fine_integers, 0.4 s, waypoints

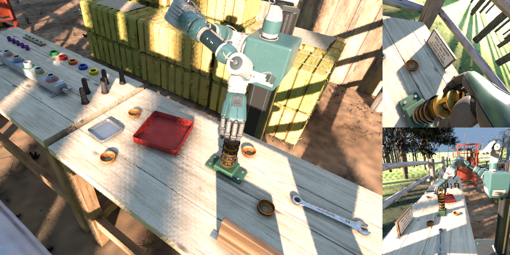R 518 99 184, 0 0 -100, 89 46 0, 49, tips 15 15 125, 21 79 126, 4 79 126, -12 79 122, -28 81 109. Base. Camera 1125 300 731, -65 -40 -65, -56 83 5
51843,9870,18448,16294,26823,40,4877,1472,1505,12456,2076,7880,12553,375,7884,12564,-1246,7928,12186,-2756,8123,10949,0,0,0

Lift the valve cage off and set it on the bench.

52017,9986,18409,26853,16370,-73,4867,1453,1523,12456,2072,7874,12556,379,7848,12562,-1244,7947,12188,-2751,8141,10947,1,5,1
